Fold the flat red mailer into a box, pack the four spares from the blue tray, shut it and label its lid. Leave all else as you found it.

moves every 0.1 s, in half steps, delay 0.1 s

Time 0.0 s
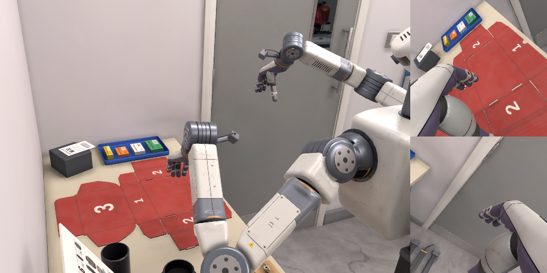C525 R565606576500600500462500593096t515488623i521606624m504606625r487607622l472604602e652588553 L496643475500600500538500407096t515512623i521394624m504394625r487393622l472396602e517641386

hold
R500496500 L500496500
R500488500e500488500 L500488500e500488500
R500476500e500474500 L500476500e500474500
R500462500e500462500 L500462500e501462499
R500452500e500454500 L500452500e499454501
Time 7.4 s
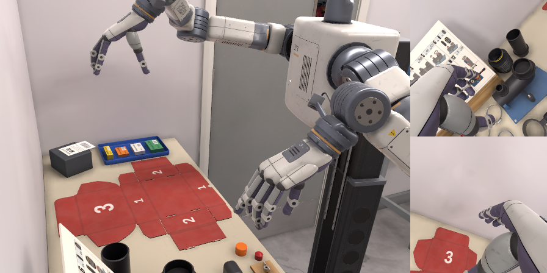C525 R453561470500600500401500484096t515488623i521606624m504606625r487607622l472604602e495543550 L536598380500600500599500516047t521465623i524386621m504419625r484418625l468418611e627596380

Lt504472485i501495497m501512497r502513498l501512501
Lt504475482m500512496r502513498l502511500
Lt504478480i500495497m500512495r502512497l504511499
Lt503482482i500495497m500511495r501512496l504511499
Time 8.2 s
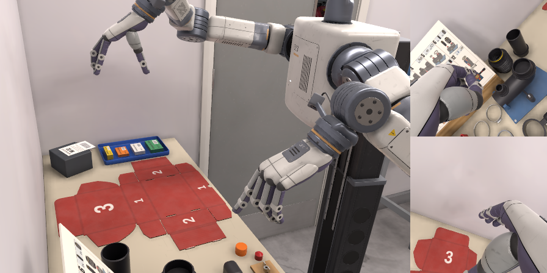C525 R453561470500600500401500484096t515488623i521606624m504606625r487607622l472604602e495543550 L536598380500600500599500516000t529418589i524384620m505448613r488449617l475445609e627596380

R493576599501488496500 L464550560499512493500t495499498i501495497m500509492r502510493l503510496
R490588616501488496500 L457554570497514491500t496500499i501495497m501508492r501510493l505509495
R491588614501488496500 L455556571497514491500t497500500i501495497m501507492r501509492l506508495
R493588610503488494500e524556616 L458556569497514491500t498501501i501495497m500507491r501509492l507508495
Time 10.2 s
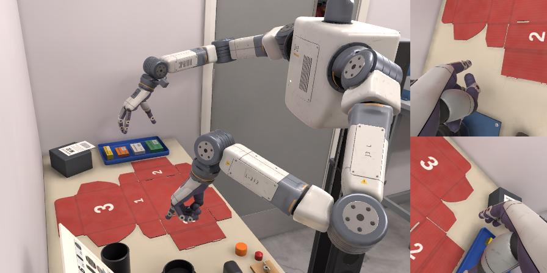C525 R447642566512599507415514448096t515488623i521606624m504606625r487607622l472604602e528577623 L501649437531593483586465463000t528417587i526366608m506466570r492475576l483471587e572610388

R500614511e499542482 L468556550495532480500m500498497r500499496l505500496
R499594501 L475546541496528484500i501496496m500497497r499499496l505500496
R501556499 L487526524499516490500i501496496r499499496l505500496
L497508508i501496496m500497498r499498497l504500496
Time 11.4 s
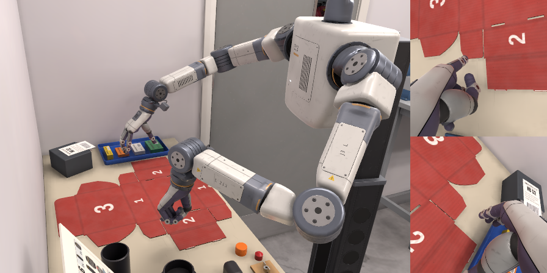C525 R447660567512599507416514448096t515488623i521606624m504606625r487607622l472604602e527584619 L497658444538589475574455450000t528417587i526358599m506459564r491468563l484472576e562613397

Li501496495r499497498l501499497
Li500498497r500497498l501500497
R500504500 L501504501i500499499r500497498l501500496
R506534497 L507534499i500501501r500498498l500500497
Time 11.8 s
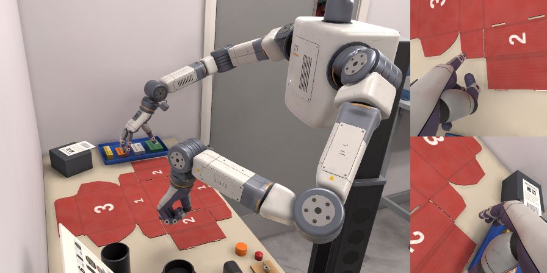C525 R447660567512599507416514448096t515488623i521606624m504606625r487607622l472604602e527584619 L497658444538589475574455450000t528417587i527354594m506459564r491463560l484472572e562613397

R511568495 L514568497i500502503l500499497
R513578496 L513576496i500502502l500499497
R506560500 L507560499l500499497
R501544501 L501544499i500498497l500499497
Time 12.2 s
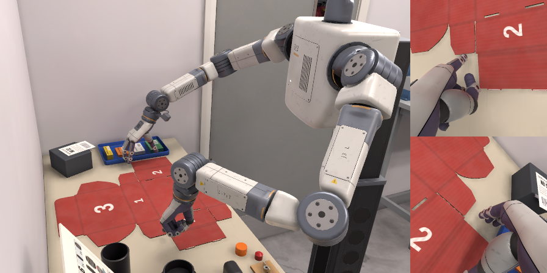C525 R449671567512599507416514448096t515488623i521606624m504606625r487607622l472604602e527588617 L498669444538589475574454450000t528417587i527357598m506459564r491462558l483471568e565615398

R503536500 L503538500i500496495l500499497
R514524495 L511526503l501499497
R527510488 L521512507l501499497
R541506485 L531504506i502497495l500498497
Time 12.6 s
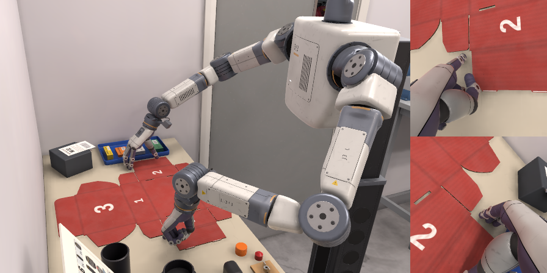C525 R451677566511599507416513448096t515488623i521606624m503607625r487607622l472604602e528591616 L500675444537590475574456450000t528417587i525353593m506459564r491462558l482470564e568617398

R547506488 L535502502499502499500i505497495
R552504494500502497500 L538502496i506497495l500498498
R558504494m501497501 L540502495499504499500i506497495l500498497
R559504495501504496500e524488524 L541500494i504497495
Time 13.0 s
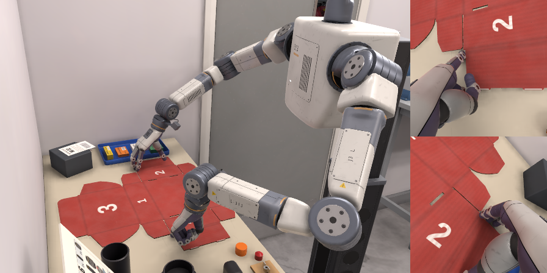C525 R459677564511599507415513448096t515488623i521606624m503609625r487607622l472604602e532591619 L506676444537589475574455450000t528417587i529351589m506459564r491462558l481468562e571617396

R558504497 L540500495499504499500i501500499l500498497
R559504507m501496501 L544500502i497503504
R562504515m501496501 L551500515i494507510l500498498
R565506524i500499500 L558500522i492508510l500498498
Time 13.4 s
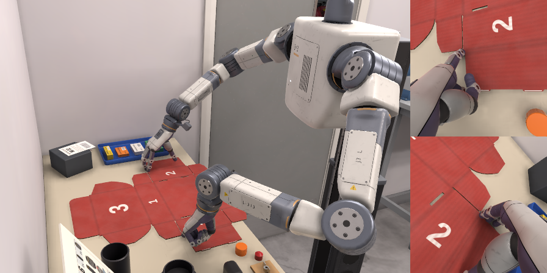C525 R469677564511599507415513450096t515488623i521606624m504608625r487607622l472604602e537588624 L514676444537589474573455448000t528417587i529351588m506459564r491462558l480466558e577616393

R565506526m501495501 L562500524i493508510l500498498
R563506528m500495501 L560502522i496508510l500498498
R559504526 L559504521i502506508l499498498
R542504520 L541506513i508507508
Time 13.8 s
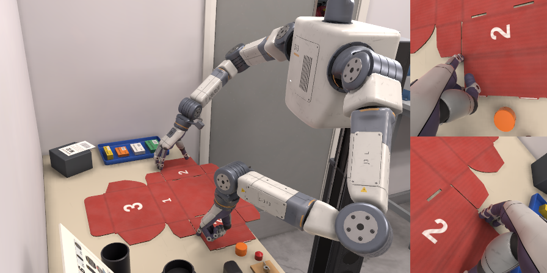C525 R481677568511599506415513449096t515488623i521606624m505607625r487607622l472604602e544585630 L525675449535590474573456448000t528417587i521355594m506459564r491462558l480463556e584617391

Rm499495501 L521506507i509509510
Ri500499500 Li508510510
Li508510510
Ri500499501 Li508509508
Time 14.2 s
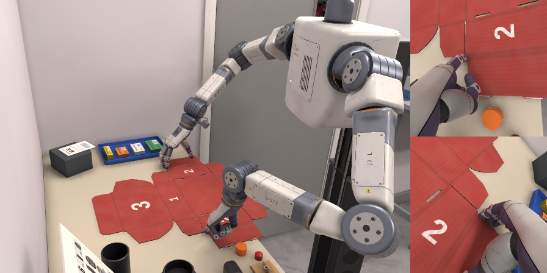C525 R484677570511599507415513449096t515488623i521604624m504606625r487607622l472604602e547583632 L528675450535590475574457448000t528417587i528357598m506459564r490462558l479462555e587617391

R507504504i500498501 L508508500i506508507
R513506507i500499500 L517508503i503506505
R515506507 L518508505i498503503
Ri500499500m500496501 Li495502503
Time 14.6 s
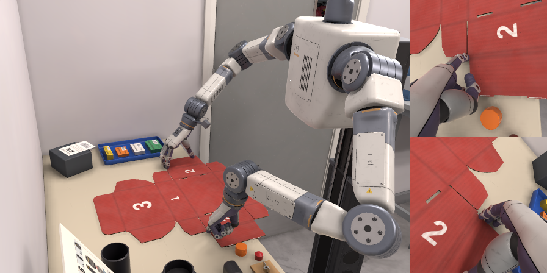C525 R485677571511599506415513449096t515488623i521604624m504606625r487607622l472604602e547582632 L530675451535590476574457448000t528417587i531358598m506459564r490462558l479462555e587617391

R504494507i500498501 L507500499i492502502
R491470508i500497501 L500488494i493502503
R496452493500498500500i500496501m500498501 L495474489i495503503
R525456454499494504500i500502500m500502500 L490466487i501500500
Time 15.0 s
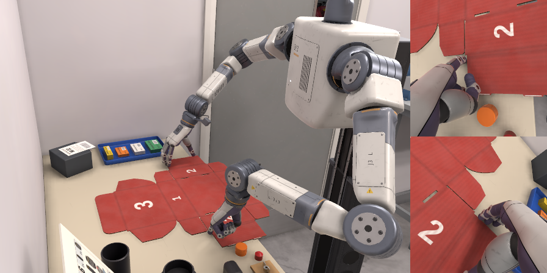C525 R485673572512599507415514450096t515488623i521601625m504602626r487607622l472604602e548581633 L531674451536590474573455448000t528417587i522358599m506459564r490462558l479462555e588617390

R558474419500490506500i500505499m500503499 L489468486501504501500i504499498
R578490399500488508500m500503499 L483482483507510504500i505498498
R582496392500488508500 L475494480510516507500
R585498390500486508500e495552477 L471506478511518509500i502499499
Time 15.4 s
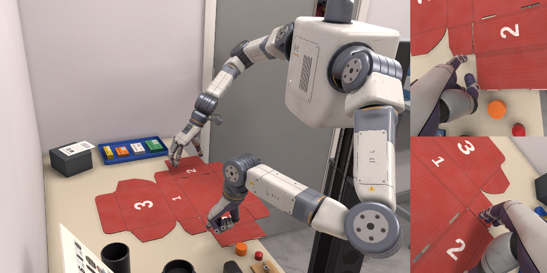C525 R498669554506600507418509443096t515488623i521606624m504606625r487607622l472604602e549584632 L527669447533591475571459443000t528417587i526357597m506459564r490462558l479462555e586613387

R585498390500486508500 L472510480513520510500
R584500391498486510500 L472512480513520510500
R585500392497488508500 L471514478513518510500
R585500392497488508500 L471514478513518510500
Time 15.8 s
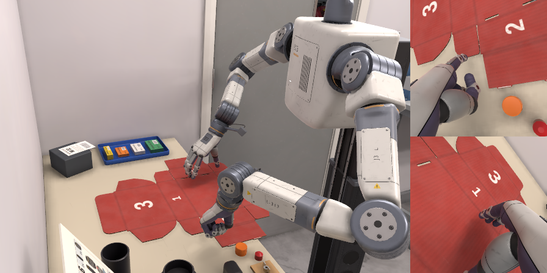C525 R512668536500600507423504437096t515488623i521606624m504606625r487607622l472604602e548594628 L522670444525594478566467432000t528417587i527357597m506459564r490462558l479462555e587611385

R581504397498488507500e502584436 L471514481514520512500
R572514408498488507500 L471512481514520512500
R553524431500490506500 L472514480513520510500
R532538461 L471514478513518510500
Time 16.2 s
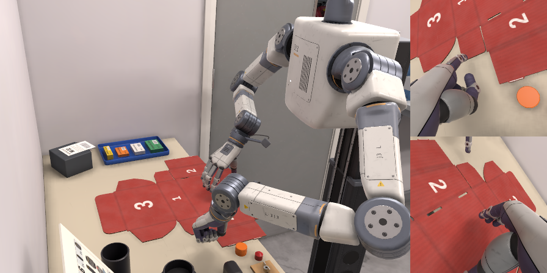C525 R526670517494600505428500431096t515488623i521606624m504606625r487607622l472604602e549610616 L516673440515597484558478422000t528417587i527356597m506459564r490462558l479462555e587608382

R513544485500498503500 L472514480513520510500
R504546499497500506500 L471514481513520510500
R504538501494500514500 L472514483513518510500
R504526504488500525500 L473516484511516509500
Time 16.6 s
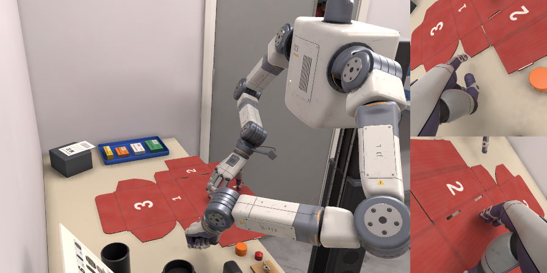C525 R529678514491599505429497430096t515488623i521606624m504606625r487607622l472604602e553616611 L510676436507599490548488413000t528417587i527356597m506459564r490462558l479462555e586607382

R507516504487500532500 L479520490508514509500
R508516506485500537500e549504513 L484522498
R506516506485500537500t501502501 L490524507503504503500
R506518506485500537500 L493524510
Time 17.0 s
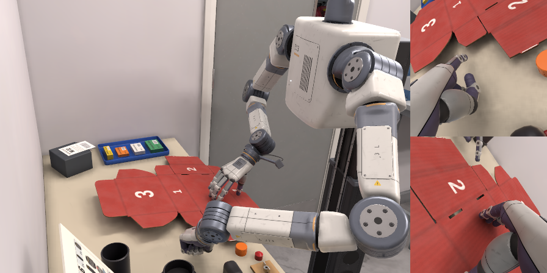C525 R530679514470595496432475431096t514487623i521606624m503606625r487607622l472604602e561617613 L507680435502600495542495409000t528417587i527356597m506459564r490462558l479462555e585608383

R504516504487498530500 L490522518503500500500
Rt502502501 L485516534506500503500
R496512501497500506500 L478514549511500506500
Rm502499501 L475514558515500507500
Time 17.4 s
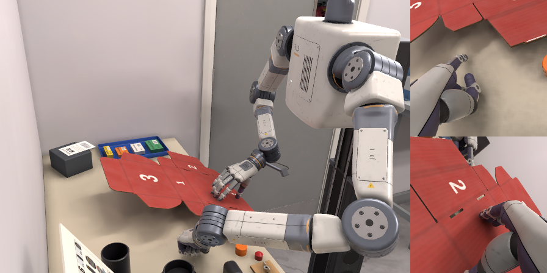C525 R531680514455588488438459433096t514488623i521606624m503607625r487607622l472604602e568618614 L505683440501600498542498409000t528417587i527356597m506459564r490462558l479462555e583611386

L475512558517500506500
R496510501t503502501m502498501 L475508555514502506500
Rm502498501 L472506552511504506500
L471504550510506504500
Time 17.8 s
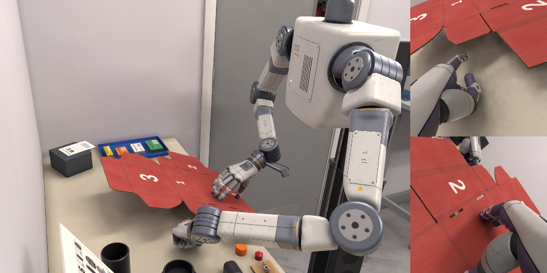C525 R531680514454588488437459434096t514488623i521606624m503607625r487607622l472604602e569618614 L500685451497600508541509409000t528417587i527356597m506459564r490462558l479462555e580617392

Rt504502501 L471502550510508504500
L472500549510508504500
R494510500503500492500m502497501 L477500539508508503500
R490508498510500479500 L486500522
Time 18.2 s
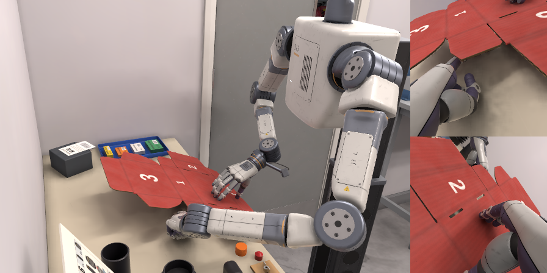C525 R531680514455589489437459434096t514488623i521606624m504608625r487607622l472604602e569618614 L494685462494599515535516408000t528417587i527356597m506459564r490462558l479462555e574621400

R487506498516500468500t504501501
R486506497519500459500
R487506496520500458500t504502501m502496502
R489508497520500458500
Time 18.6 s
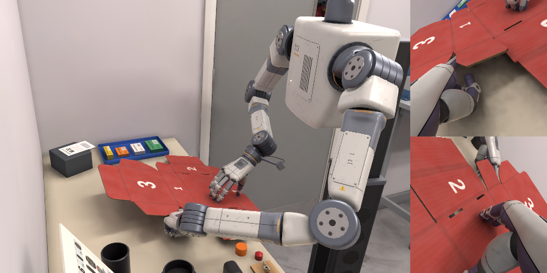C525 R530679514472596497431478431096t515487623i521606624m504607625r487607622l472604602e564617613 L493686463494599516535517408000t528417587i526357598m506459564r490462558l479462555e573621401

R489508497525500457500e433502471 Li502498498
R489506497530502454500e424504459 L499496501i503497495
R493506498529500458500t499501500m502499502e431504458 Li504497495r499500500
R499508501522500471500t497499500 Li502497495
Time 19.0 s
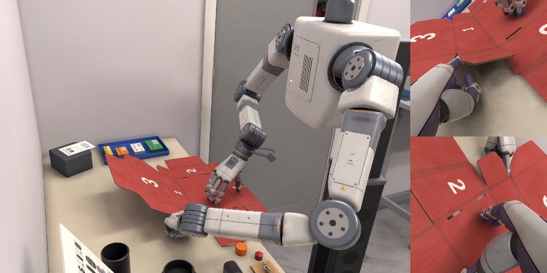C525 R528677513496599511428504430096t518489624i521606624m504605625r487607622l472604602e552618609 L494686463494599515534516408000t528417587i528359600m506459564r490462558l479462555e573621401

Rm502500502 Li499493492
R506518506m503501502 Li496492491
R506520506 Li493493491
Rt500503501 Li493494492
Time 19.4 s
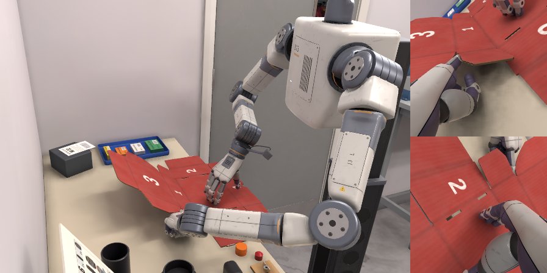C525 R528676513501599515429511431096t515488623i521606624m504605625r487607622l472604602e548618606 L494686463494599515534516407000t528417587i526355595m506459564r490462558l479462555e573621401

Rt501508501 Li494496494
Rt503518503 Li497498496
Rt503529503 Li501498496
Rt503531500 Li504499498
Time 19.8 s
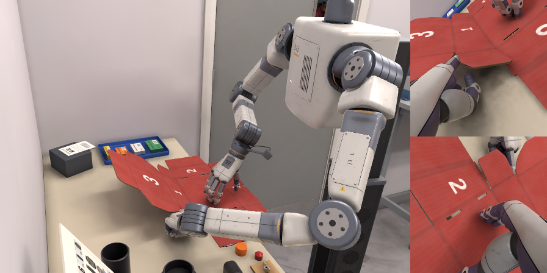C525 R528676513501599515428511431089t517502626i521606624m504605625r487607622l472604602e548618606 L494686463494599515534516407000t528417587i523356595m506459564r490462558l479462555e573621401

Rt503532496 Li507500499
Rt504531492m503500502 Li507500500
Rt504529489 Li505500501
Rt503524489 Li501501502
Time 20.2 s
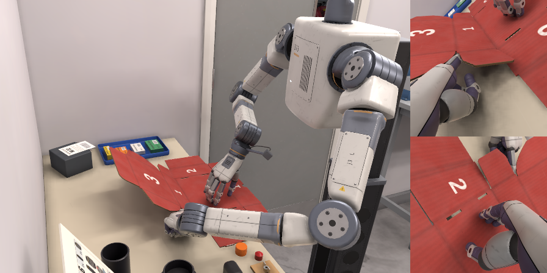C525 R528676513501599515428511431043t522548619i521606624m504606625r487607622l472604602e548618606 L493686463494599515534516408000t528417587i530358598m506459564r490462558l479462555e573621401

Rt503518491 L500498500503500500500i498499499
Li495497495
Li493496495
Li493496494
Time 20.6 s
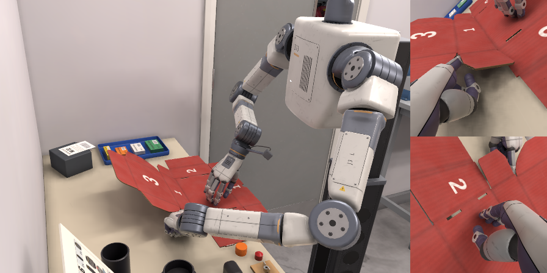C525 R528676512501599515428511431025t526565611i521606624m503606625r487607622l472604602e548618606 L494686463494599516534517408000t528417587i526359600m506459564r490462558l479462555e573621401

Li495494492
Rt496500500 Li499493491
Rt493498501 Li503492490
R506520506504498490500t494498502 Li506494492
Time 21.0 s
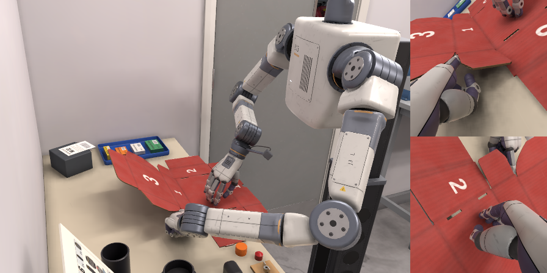C525 R528676513501599515428511431025t523565611i521606624m503606625r487607622l472604602e548618606 L494686463494599515534516407000t528417587i524356596m506459564r490462558l479462555e573621401

R507526507500498497500t497497502 L496482501i508495494
R507530507491498506500t498498502 L496470501501500499500i507498497
R508534509486500511500t498497502 L497460503499502499500i504500499
R507538510484500512500 L497458503499504499500i498501501
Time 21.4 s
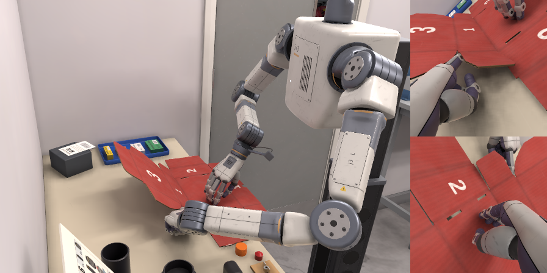C525 R528677513495600508428502430028t518562613i521606624m503604626r487607622l472604602e550618608 L494683463494599515534516407000t528417587i532356596m506459564r490462558l479462555e573621400

R507540510484500512500t500498502 L500460506501508499500i492500500
R507540507486500514500t500499501 L504462507504514499500i491497497
R507540507486500514500t499499501 L511466511504518499500i491494493
R506538506486500511500t499500500 L518468513503520500500i494491489
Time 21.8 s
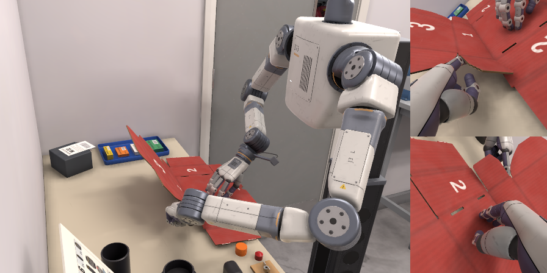C525 R528680513479598494429480432033t517560615i521606624m503610625r487607622l472604602e560617613 L495677464496599513527514405000t528417587i523360601m506459564r490462558l479462555e572619398

R504534504493498504500t502497501 L527472516499514499500i500492490
Rt507493502 L532476519494508497500i509495494
Rt507490504 L538480519487502496500i510497496
Rt501490504 L539484520485500496500i510497496
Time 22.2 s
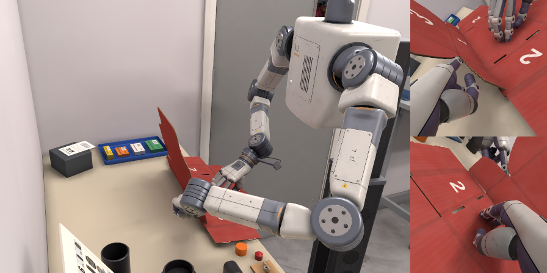C525 R528682513472595486431470434031t519563610i521607624m504611625r487607622l472605602e567617615 L501672467498600509521510403000t528417587i523356596m506459564r490462558l479462555e572617395

Rt497492504 L544490519483500497500i510497495
L545496520486502497500i510498496
L544502522487500496500i510499497
L545508523487498496500i509501500
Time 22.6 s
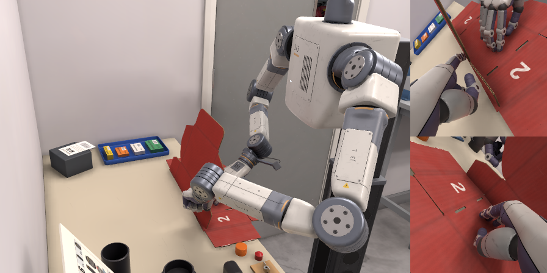C525 R529682513474595487431471434030t516564609i520607624m505611626r487607622l472605602e566617615 L507670469499600500522501402000t528417587i526355595m506459564r490462558l479462555e573616394

R499518504504500496500 L545512523487496496500i508502502
L542514520489494497500i504504505
L530512513492496497500i499503505
L514508506i495503504
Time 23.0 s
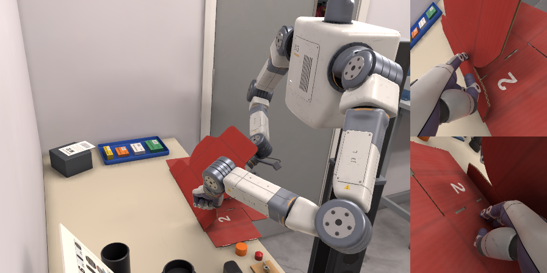C525 R529683513474596487431472434030t516563609i521606624m505610626r487607622l472605602e566617615 L515671473502600494527493404000t528417587i530357597m506459564r490462558l479462555e575618395

Li494502502
Li495501500
L501510499i498499498
Li503498497
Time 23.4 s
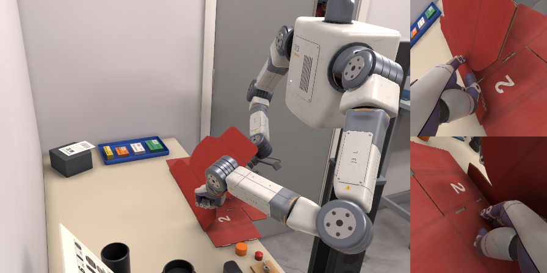C525 R529683513474596487431472434030t516563609i521606624m505610626r487607622l472605602e566617615 L516671474502600493526493404000t528417587i522357597m506459564r490462558l479462555e576618396

L483502488503504500500i509498498
L458494477510510502500i510499500
L437494467518512505500i509502502
L428500464523508506500i507504504
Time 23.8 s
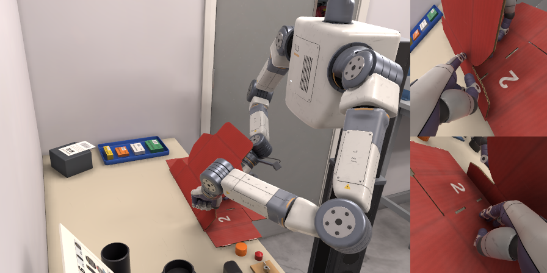C525 R529683513474596487431472434030t516563609i521606624m505610626r487607622l472605602e566617615 L511671471501600497523497403000t528417587i529354594m506459564r490462558l479462555e575617395

L451510453515500504500i502505505
L484516440506490503500i496504504
L515522432497484500500i490502503
L528524434496482499500i491499500
